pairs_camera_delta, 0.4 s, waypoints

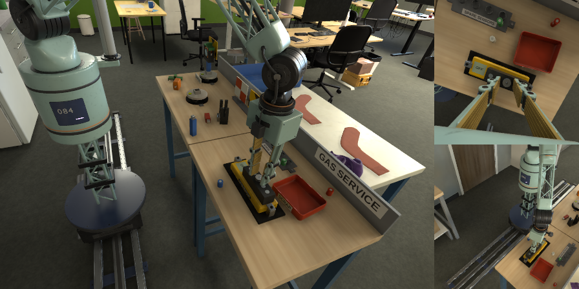R 136 90 766, -5 78 63, 58 54 -62, 40. Camera 646, 5 -78 -62

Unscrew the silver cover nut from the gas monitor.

position x=+0 y=+2 z=+2 rotation rx=-0.3 ry=+4.3 rz=+3.4
